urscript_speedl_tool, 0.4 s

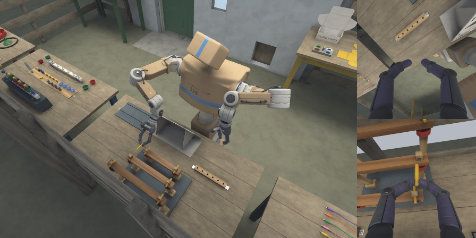R -277 1115 675, -45 63 -63, -75 13 65, 5, tips 0 -11 146, 0 11 146. L 213 996 620, 2 100 -4, -39 5 92, 20, tips 0 19 146, 0 -18 147. Base. Camera 2200, -3 79 61, 100 4 0

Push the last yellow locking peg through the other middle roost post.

speedl(in_tool([0.001, 0.030, 0.064, 0.03, 0.16, -0.38]), a=5) # right
rq_move(255) # right
set_thumb([0.000, 0.000, 0.000]) # right
set_index([0.000, 0.000, 0.000]) # right
speedl(in_tool([0.001, 0.001, 0.000, 0.00, 0.00, 0.00]), a=5) # left
rq_move(213) # left
set_thumb([0.000, 0.000, 0.000]) # left
set_index([0.000, 0.000, 0.000]) # left
set_base([0.000, 0.000, 0.000])
